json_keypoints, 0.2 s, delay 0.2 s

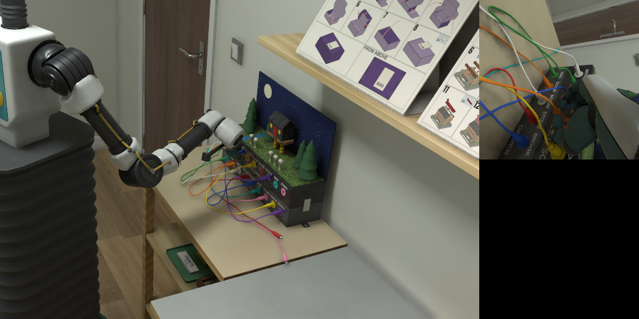R 576 -337 105, 53 -25 -81, 43 90 0, 2, tips 17 34 106, 18 57 108, 6 45 63, -10 43 56, -22 42 51. Base. Camera -898 -1350 1067, 73 50 -47, 60 -80 8
{"arm": {"points": [512.6, -307.2, 202.5, 571.1, -346.8, 104.9, 580.5, -327.0, 104.9], "thumb": [17.5, 34.2, 106.4], "index": [18.5, 56.9, 108.0], "middle": [6.4, 45.4, 63.1], "ring": [-10.3, 43.1, 56.0], "little": [-22.0, 41.6, 51.0]}, "base": [0.0, 0.0, 0.000]}

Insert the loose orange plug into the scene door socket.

{"arm": {"points": [516.9, -309.1, 203.7, 574.1, -345.8, 104.4, 582.4, -327.6, 104.4], "thumb": [18.4, 41.2, 103.4], "index": [19.9, 50.5, 104.1], "middle": [6.4, 44.3, 65.7], "ring": [-10.3, 42.0, 58.6], "little": [-21.3, 40.4, 53.5]}, "base": [0.0, 0.2, 0.000]}
